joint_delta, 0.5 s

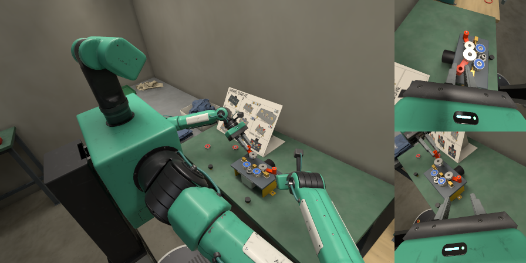R joints 33 72 -53 127 -106 37 -10, 493 -224 197, 41 62 -66, 83 -56 0, 50. L joints 38 34 -49 101 -98 63 -43, 562 47 151, 6 -75 -65, -100 -7 0, 18. Torso joints 778. Base. Camera -4 -575 851, 37 74 -56, 82 -54 -18

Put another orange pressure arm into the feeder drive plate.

L505499499491515511478492 B500500500
